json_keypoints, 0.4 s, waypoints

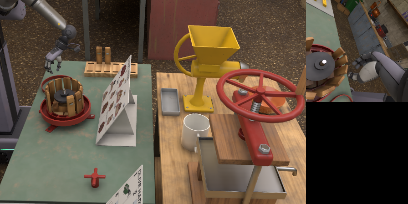R 380 -486 249, -1 -1 -100, -82 -58 1, 22, tips 12 22 105, 20 57 106, 5 56 106, -8 34 55. Base. Camera 756 -2003 1225, 6 79 -60, 100 -3 6
{"arm": {"points": [381.5, -485.2, 369.3, 397.0, -473.9, 249.0, 362.9, -498.0, 249.6], "thumb": [12.4, 22.3, 104.5], "index": [20.3, 57.0, 105.8], "middle": [5.2, 56.3, 105.5], "ring": [-8.3, 33.9, 55.2]}, "base": [0.0, 0.0, 0.000]}

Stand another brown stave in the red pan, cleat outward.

{"arm": {"points": [431.4, -334.6, 338.0, 441.3, -316.9, 217.8, 420.1, -354.0, 218.2], "thumb": [12.5, 22.2, 104.6], "index": [20.3, 57.1, 105.8], "middle": [5.2, 57.3, 105.5], "ring": [-8.3, 34.0, 54.8]}, "base": [0.0, 0.1, 0.000]}
